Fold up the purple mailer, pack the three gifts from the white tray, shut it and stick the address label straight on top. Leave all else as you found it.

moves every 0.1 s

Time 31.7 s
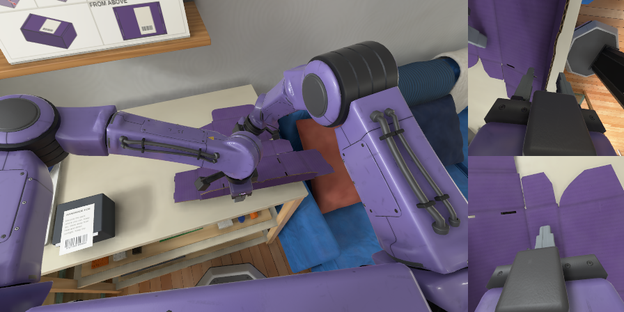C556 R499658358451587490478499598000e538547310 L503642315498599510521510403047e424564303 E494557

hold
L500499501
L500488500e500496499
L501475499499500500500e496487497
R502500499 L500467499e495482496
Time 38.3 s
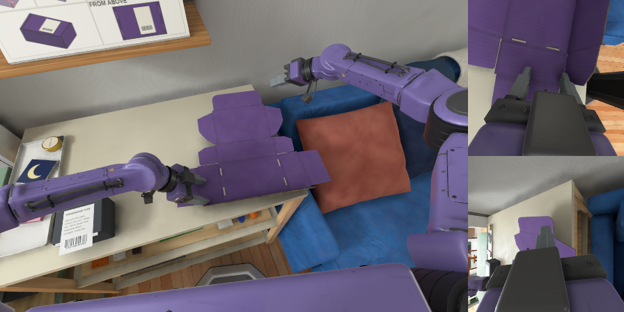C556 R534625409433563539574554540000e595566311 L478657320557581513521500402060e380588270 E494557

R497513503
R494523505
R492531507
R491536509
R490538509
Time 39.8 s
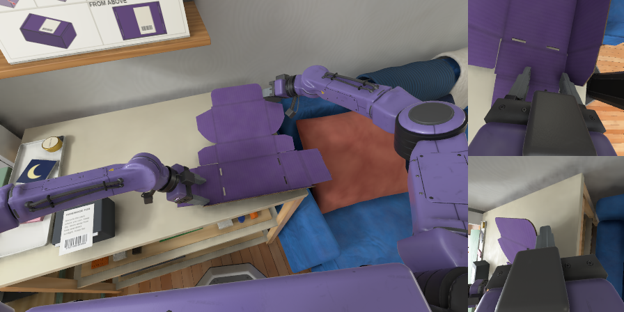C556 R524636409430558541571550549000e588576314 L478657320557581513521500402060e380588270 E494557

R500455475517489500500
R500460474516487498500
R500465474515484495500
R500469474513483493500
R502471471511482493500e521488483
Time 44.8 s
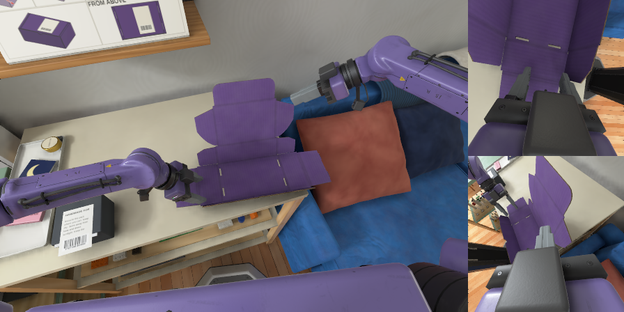C556 R542606364421562504512508599000e622562287 L476652320547587514522504402060e379585270 E494557

R504519459506479492500 L488474493502499516500
R502524459505480492500e506507492 L491482487502499517500
R495533460505482491500 L493491481503499518500
R487542463504485489500 L493496478503498518500
R478550470503490489500 L494498479503498515500e509495512
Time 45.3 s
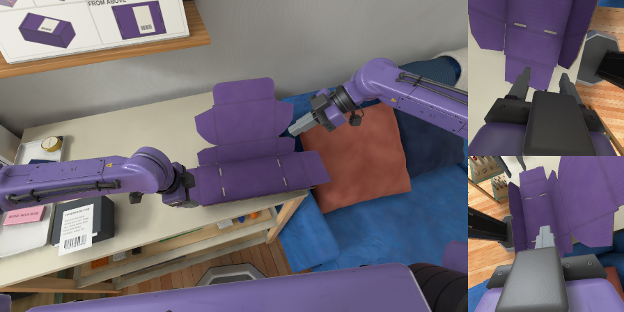C556 R540620346433573489484501599000e624565284 L472646313522596519522514403060e381577275 E494557

R471553477502495489500 L495499483502499512500e508496511
R468555482502498490500 L497500490
R468555484502500491500 L499500496500500503500
R470554486502500492500
R473551488502500492500e477507527
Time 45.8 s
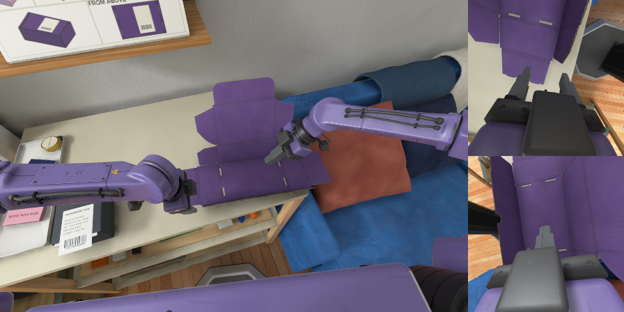C556 R526645338445582489481501598000e617566293 L471645309514597520521517404060e383575278 E494557

R482544491
R491535496501501497500 L500501500
R498525499
R500517500
R500510500
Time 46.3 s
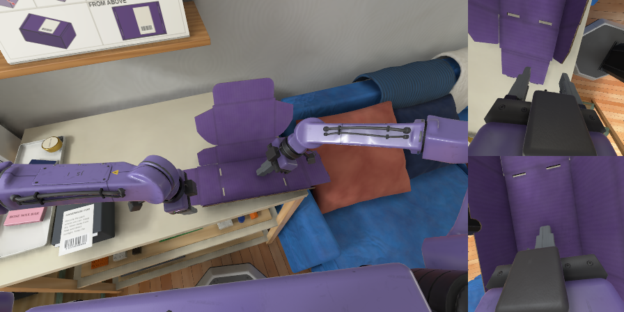C556 R522658337447585490481500598000e611570300 L471646309514597520521517404060e383576278 E494557

hold
hold
hold
hold
L505509492501500501460
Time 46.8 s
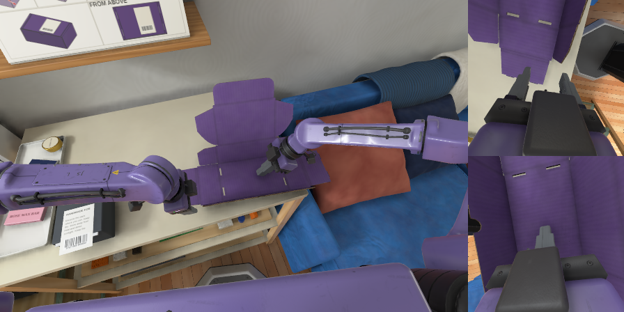C556 R523658337447585490481499598000e612570300 L471646310514597521521517404058e383576278 E494557

L509518484503500501460
L513524479504500501460
L514522482503500500480e511518509
L518515490502500500500
L521507498
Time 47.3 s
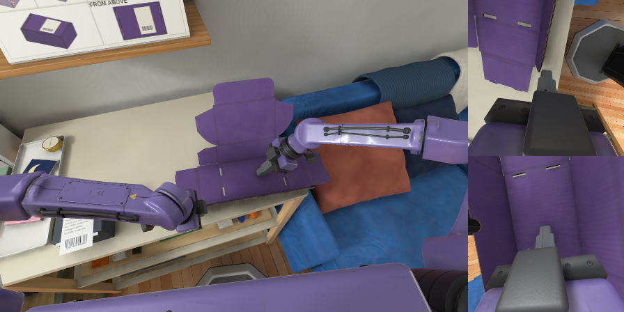C556 R523658337447585490481499598000e612570300 L476654302513596525521522405000e388582283 E494557

L520501506
L515497512
L507492522
L502488533e502493503
L504488537e505493505
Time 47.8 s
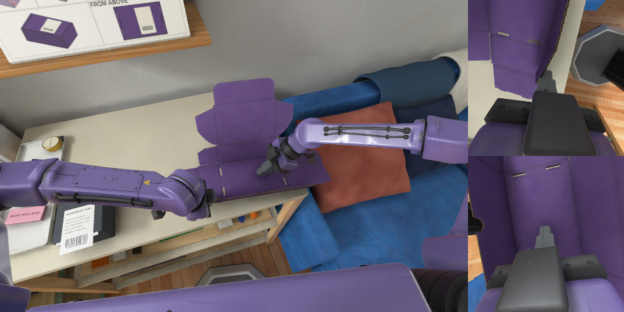C556 R523658337448585491481499598000e612570300 L482652310513596525521522405000e393580288 E494557

L510489536e511497509
L518493532
L525498528
L530503521
L533507513
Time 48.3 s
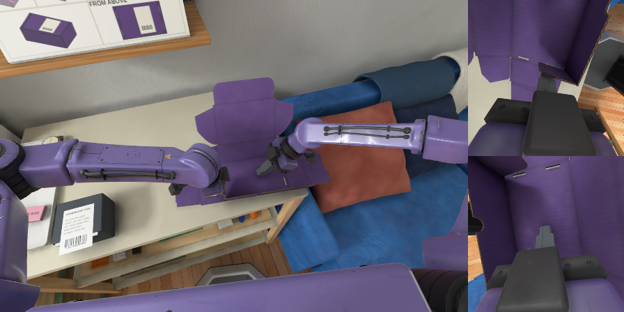C556 R523657337447585490481499598000e612570300 L492650323513596525521522405000e402579295 E494557

L534510501e531509515
L534511493e531510513
L527510489e525510509
L519508489
L506504496
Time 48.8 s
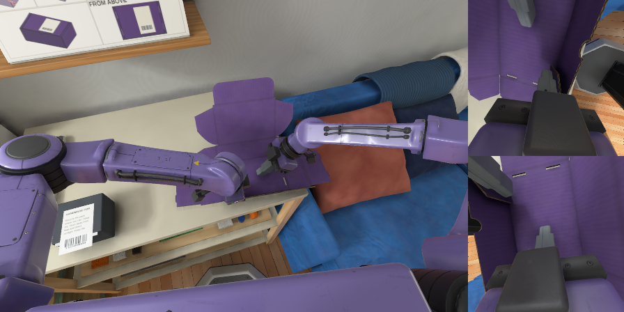C556 R523657337447584490481499598000e611570300 L504653320513596525521522405000e415583300 E494557

L495499504
L482494513
L473491515
L465489510499500499500e465495484
L462489503499498497500
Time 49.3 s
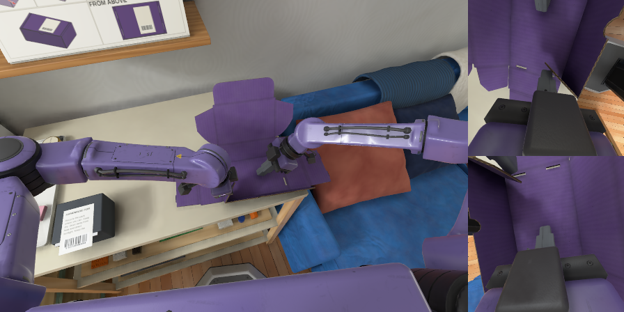C556 R523657337447584490481499598000e611570300 L494650323514596525521522405000e407580297 E494557

L461491500497495492500
L464493502495491487500
L467494513493489484500
L470495527492489484500e468506469
L472496542491489484500e480507478
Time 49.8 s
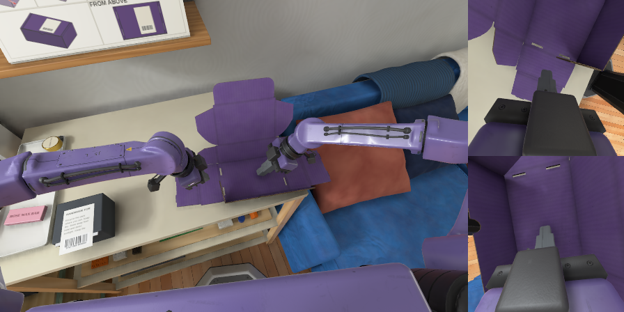C556 R523657337447585491481499598000e612570300 L478647328531593520538507408000e388581283 E494557

L475497552491489485500e491507489
L479498556492490486500e501505500
L482499555494492489500e507507506
L489502546496495493500
L495505534
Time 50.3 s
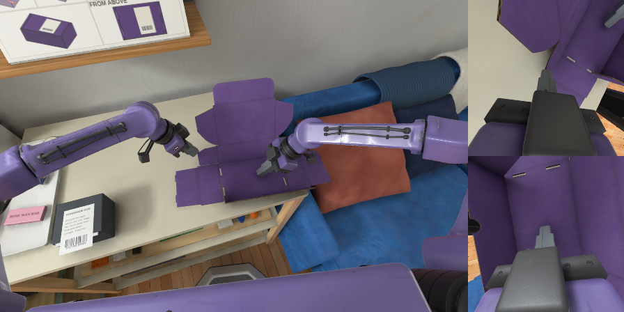C556 R523658337447585490481500598000e612570300 L470646351545588515549489414000e388584282 E494557

L503513521
L508517511
L509517502502501501500
L507511496503501501500
L506502485506503502500
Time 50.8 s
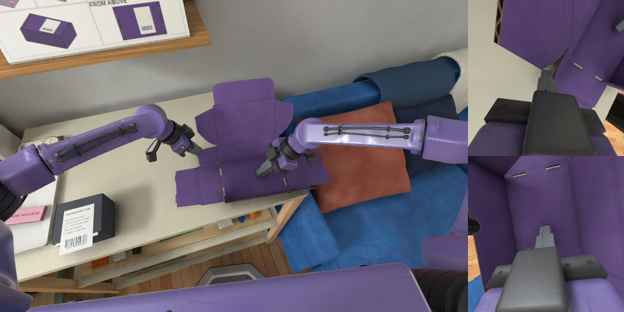C556 R523658337447585490481500598000e611570300 L472652354545588516548491413000e392586285 E494557

L507494476509505504500e488498489
L513490471512508508500
L521492472513509511500
L530495477512509514500
L535498482511509515500
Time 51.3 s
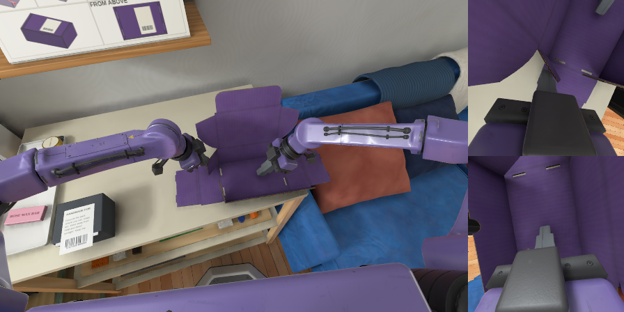C556 R523658337448585491481499598000e612570300 L481648342533590528537515408000e390583284 E494557

L537502490511508516500e533497528
L537506497510507515500e539500529
L535509507507504514500e545502529
L532512515504502512500e547502526
L525513520502500508500e540504519
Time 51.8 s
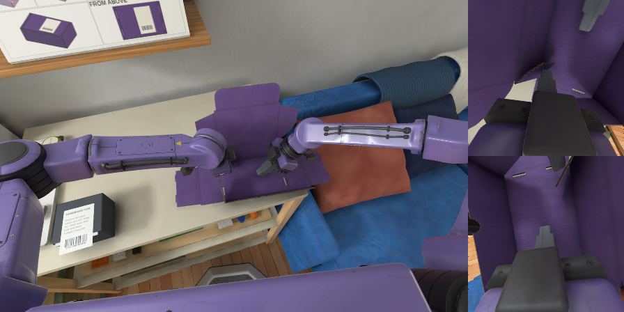C556 R523657337447585491481499598000e612570300 L497651343515592537524533409000e408583297 E494557

L516512521501500504500e527505511
L507508515
L501503505
L494496492500500498500
L487490483499500497500
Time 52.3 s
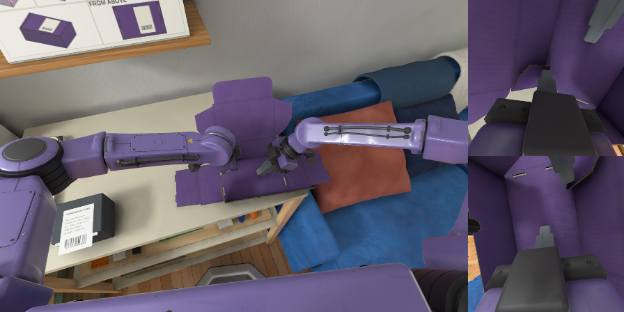C556 R523657337447584490481499598000e612570300 L499653346514592538524534409000e413583300 E494557

L476487481495501498500
L468487484491502499500e468491485
L470487488486503500500
L478486489483503501500
L488482488480504500500
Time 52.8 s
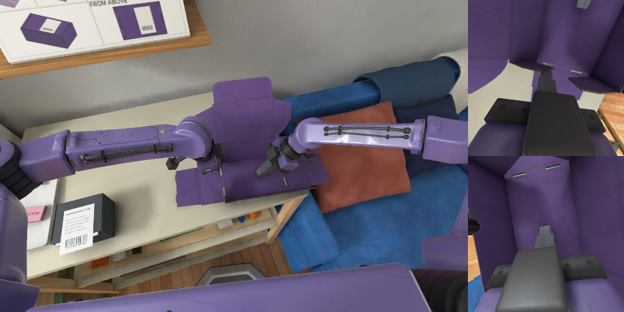C556 R523658337448585491481499598000e612570300 L487646338516596521521517404000e402579295 E494557

L496478487480504497500
L505474486486504493500e495495497
L512475487493502490500e494499496
L512483491
hold
